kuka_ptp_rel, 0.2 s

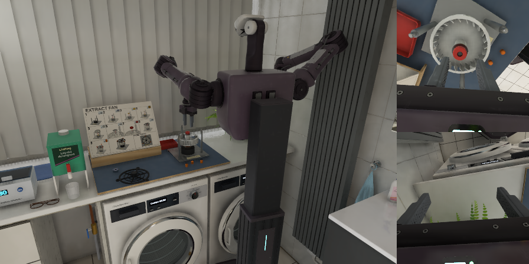R joints -5 132 3 129 -58 29 135, 366 -343 315, 0 0 -100, -9 100 0, 110. L joints 111 23 -127 81 -65 23 -90, 563 159 218, 0 0 -100, -84 -54 0, 44. Torso joints 902. Base. Camera -956 533 739, 90 -26 -34, -28 -96 0

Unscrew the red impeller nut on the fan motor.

R: PTP_REL {A1 0.08, A2 0.00, A3 -0.03, A4 0.01, A5 -0.03, A6 0.04, A7 -0.02}
L: PTP_REL {A1 -0.35, A2 -0.18, A3 -0.54, A4 -0.62, A5 0.57, A6 0.03, A7 -23.80}
